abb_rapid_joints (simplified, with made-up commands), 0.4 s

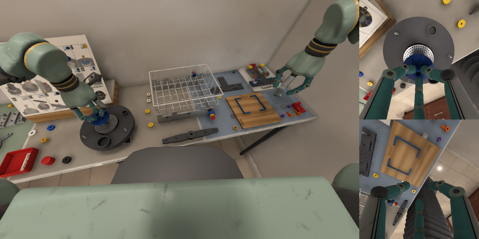R joints 112 69 -103 101 -122 121 -17, 438 -429 211, -3 -1 -100, -99 -13 3, 45, tips 0 -30 146, 26 16 146, -26 16 146. L joints 101 66 -97 125 -120 111 -64, 383 318 160, -1 1 -100, 5 -100 -1, 14, tips 0 12 146, 13 -8 145, -15 -9 146. Torso joints 397. Base. Camera 94 -4 558, 53 -2 -85, -4 -100 0
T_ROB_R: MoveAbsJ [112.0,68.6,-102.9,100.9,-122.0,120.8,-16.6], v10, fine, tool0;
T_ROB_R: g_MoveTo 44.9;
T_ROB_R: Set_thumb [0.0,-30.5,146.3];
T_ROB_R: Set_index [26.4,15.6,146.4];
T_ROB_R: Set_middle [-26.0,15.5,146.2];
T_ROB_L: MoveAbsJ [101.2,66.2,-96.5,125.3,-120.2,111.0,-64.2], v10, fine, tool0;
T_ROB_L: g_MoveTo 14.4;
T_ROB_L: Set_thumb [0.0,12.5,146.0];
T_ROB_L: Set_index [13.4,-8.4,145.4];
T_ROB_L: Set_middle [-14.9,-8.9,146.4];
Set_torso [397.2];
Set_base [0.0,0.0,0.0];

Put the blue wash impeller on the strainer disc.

T_ROB_R: MoveAbsJ [112.0,68.3,-103.0,100.7,-122.0,120.8,-16.6], v10, fine, tool0;
T_ROB_R: g_MoveTo 44.8;
T_ROB_R: Set_thumb [0.0,-30.6,146.3];
T_ROB_R: Set_index [26.5,15.6,146.3];
T_ROB_R: Set_middle [-26.1,15.5,146.2];
T_ROB_L: MoveAbsJ [99.8,66.3,-96.9,125.3,-120.8,109.8,-63.6], v20, fine, tool0;
T_ROB_L: g_MoveTo 0.0;
T_ROB_L: Set_thumb [0.0,-2.7,137.4];
T_ROB_L: Set_index [-5.5,-0.2,135.4];
T_ROB_L: Set_middle [5.5,4.7,133.4];
Set_base [0.0,0.1,0.0];
